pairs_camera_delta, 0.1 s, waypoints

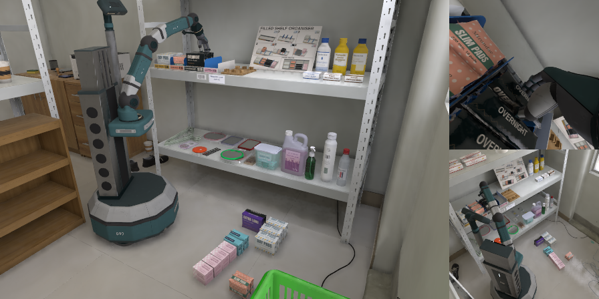R -137 -642 2019, 11 97 21, 46 -24 85, 37, tips 15 21 124, 21 73 126, 4 73 126. Base. Camera 1253, -1 -92 -40

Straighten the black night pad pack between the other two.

position x=+0 y=-3 z=-1 rotation rx=+0.0 ry=+0.0 rz=+0.0 grip=-1 thumb thumb_x=+0 thumb_y=+1 thumb_z=+0 index index_x=+0 index_y=-1 index_z=+0 middle middle_x=+0 middle_y=+0 middle_z=+0 | base forward=+0 left=+0 turn_left=-0.1
